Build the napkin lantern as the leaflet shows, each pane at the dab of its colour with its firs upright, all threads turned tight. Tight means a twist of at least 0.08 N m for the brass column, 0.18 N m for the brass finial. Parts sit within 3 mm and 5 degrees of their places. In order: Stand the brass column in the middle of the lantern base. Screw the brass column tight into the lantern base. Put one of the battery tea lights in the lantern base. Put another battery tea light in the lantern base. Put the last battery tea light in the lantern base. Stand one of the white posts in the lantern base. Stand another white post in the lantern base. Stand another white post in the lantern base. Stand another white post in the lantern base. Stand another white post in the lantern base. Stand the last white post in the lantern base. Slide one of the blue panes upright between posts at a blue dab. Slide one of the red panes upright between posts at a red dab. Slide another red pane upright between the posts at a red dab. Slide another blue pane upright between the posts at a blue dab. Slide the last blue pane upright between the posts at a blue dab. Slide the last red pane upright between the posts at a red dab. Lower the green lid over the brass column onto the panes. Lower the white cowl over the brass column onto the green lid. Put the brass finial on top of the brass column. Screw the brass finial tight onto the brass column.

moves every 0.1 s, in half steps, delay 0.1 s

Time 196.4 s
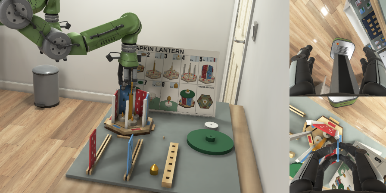C522 R485623585499600500464500593000t518494646i518508646m482507647r482493646e421572543 L399608633500600500565500424126t518574647i518426647m482426647r482574647e330565603

R498510500
R498510500
R498508502
R496508503
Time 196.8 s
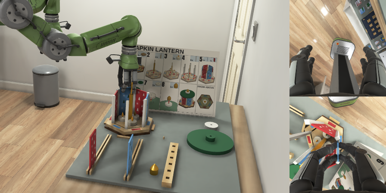C522 R485626585499600500464500593000t518494646i518508646m482507647r482493646e421573543 L399608633500600500565500424126t518574647i518426647m482426647r482574647e330565603

R498506500
R498504498
hold
hold
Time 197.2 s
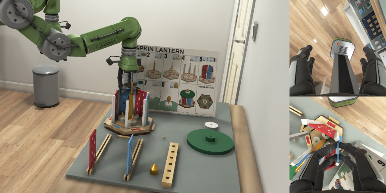C522 R485627585499600500464500593000t518494646i518508646m482508647r482493646e421573543 L399608633500600500565500424126t518574647i518426647m482426647r482574647e330565603

Rt500495499i500503500m500503500r500497500
hold
Ri500503500m500503500r500497500
Rt500495499i500504499m500504499r500496499
Rt500492501
